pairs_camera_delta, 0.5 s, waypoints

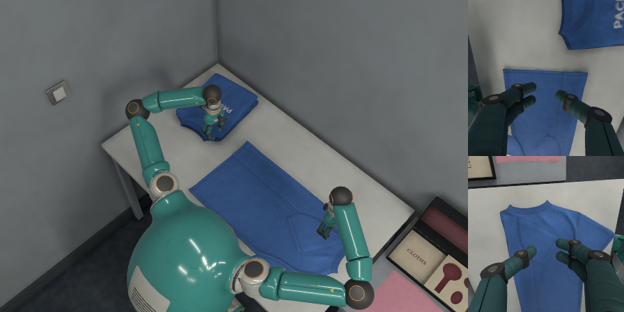R 347 265 1700, 1 56 83, -72 58 -39, 30, tips 0 -24 146, 12 23 146, -12 23 146. L -78 -99 1940, 1 56 83, 72 -58 39, 30, tips 0 24 145, 12 -23 147, -12 -23 147. Base. Camera 1801, 0 -56 -83

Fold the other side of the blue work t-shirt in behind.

R: position x=+0 y=+0 z=+0 rotation rx=+0.0 ry=-0.1 rz=+0.0 thumb thumb_x=+0 thumb_y=+0 thumb_z=+0 index index_x=+0 index_y=+0 index_z=+0 middle middle_x=+0 middle_y=+1 middle_z=+0 | L: position x=+0 y=+0 z=+0 rotation rx=-0.2 ry=+0.0 rz=+0.0 grip=-1 thumb thumb_x=+0 thumb_y=+0 thumb_z=+0 index index_x=+0 index_y=+0 index_z=+0 middle middle_x=+0 middle_y=+0 middle_z=+0 | base forward=-33 left=+0 turn_left=+0.0
